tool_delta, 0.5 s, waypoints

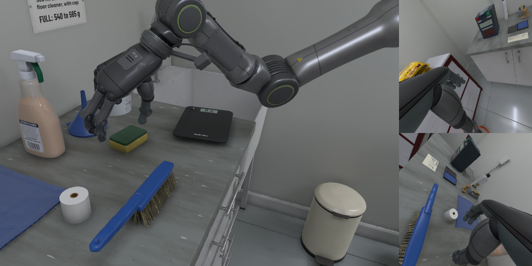R -143 296 546, -18 96 22, -74 1 -67, 80, tips 18 7 148, 28 104 149, 7 104 149, -12 48 79, -25 47 71. L 336 228 -198, 0 100 0, 91 0 42, 114, tips 18 13 147, 25 -124 148, 5 -124 149, -15 -125 145, -33 -123 122. Camera 468, 3 49 87, 100 -5 0

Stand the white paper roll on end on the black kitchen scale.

R522612550498496498501t500500500i500501500m500500500l500500500 L500500500500500500500
